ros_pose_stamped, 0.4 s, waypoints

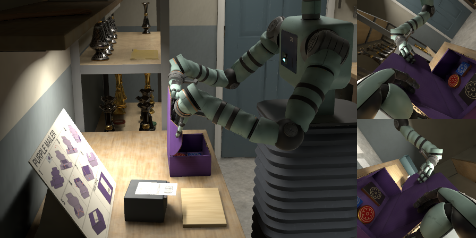R 496 -65 979, 25 28 -93, 7 95 31, 55, tips 11 5 105, 18 73 105, 4 72 105. L 494 166 978, 24 -28 -93, -8 95 -31, 56, tips 12 -5 105, 18 -73 105, 4 -73 105. Base. Camera 578 1565 1452, -6 -95 -30, -100 7 0
right_pose: {position: {x: 0.4958, y: -0.0655, z: 0.9789}, orientation: {x: 0.052, y: 0.980, z: 0.150, w: 0.118}}
right_gripper: {position: 0.0550}
right_thumb: {thumb_x: 0.0114, thumb_y: 0.0050, thumb_z: 0.1045}
right_index: {index_x: 0.0176, index_y: 0.0733, index_z: 0.1052}
right_middle: {middle_x: 0.0041, middle_y: 0.0717, middle_z: 0.1051}
left_pose: {position: {x: 0.4940, y: 0.1656, z: 0.9782}, orientation: {x: -0.060, y: 0.980, z: -0.149, w: 0.115}}
left_gripper: {position: 0.0556}
left_thumb: {thumb_x: 0.0115, thumb_y: -0.0049, thumb_z: 0.1047}
left_index: {index_x: 0.0179, index_y: -0.0729, index_z: 0.1051}
left_middle: {middle_x: 0.0037, middle_y: -0.0732, middle_z: 0.1055}
base: {forward: 0.0000, left: 0.0000, turn_left: 0.000}

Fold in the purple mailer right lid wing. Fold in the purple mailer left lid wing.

right_pose: {position: {x: 0.4857, y: -0.0524, z: 0.9773}, orientation: {x: 0.155, y: 0.970, z: 0.125, w: 0.140}}
right_gripper: {position: 0.0551}
right_thumb: {thumb_x: 0.0143, thumb_y: 0.0059, thumb_z: 0.1035}
right_index: {index_x: 0.0176, index_y: 0.0735, index_z: 0.1052}
right_middle: {middle_x: 0.0033, middle_y: 0.0735, middle_z: 0.1052}
left_pose: {position: {x: 0.4843, y: 0.1533, z: 0.9768}, orientation: {x: -0.164, y: 0.968, z: -0.124, w: 0.142}}
left_gripper: {position: 0.0554}
left_thumb: {thumb_x: 0.0133, thumb_y: -0.0063, thumb_z: 0.1036}
left_index: {index_x: 0.0179, index_y: -0.0731, index_z: 0.1051}
left_middle: {middle_x: 0.0034, middle_y: -0.0736, middle_z: 0.1055}
base: {forward: 0.0002, left: 0.0000, turn_left: 0.000}
